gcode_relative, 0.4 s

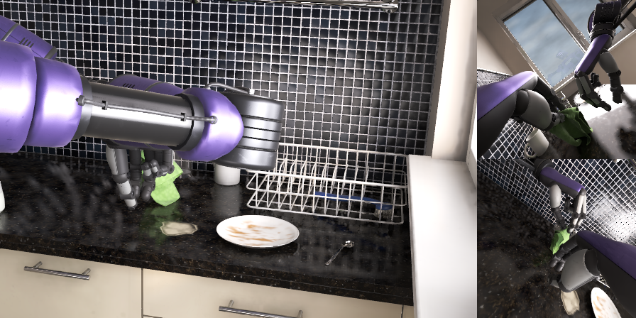R 608 283 66, 13 11 -98, 76 63 18, 23, tips 26 57 218, 41 106 219, 11 106 219, -17 71 115, -37 69 105. L 716 420 156, 37 -55 -75, -41 63 -66, 2, tips 26 -64 218, 42 -92 220, 11 -93 220, -18 -75 98, -39 -74 89. Camera -12 -1170 614, 52 81 -27, 85 -53 4

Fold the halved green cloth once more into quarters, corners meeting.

T1 G91 G1 X-0.1 Y0.0 Z0.0 A0.0 B0.0 C0.0 S23.1
T2 G91 G1 X-15.1 Y7.3 Z-2.7 A-0.6 B-0.6 C-0.1 S0.0
T2 M100 (index) -0.6 1.0 0.0
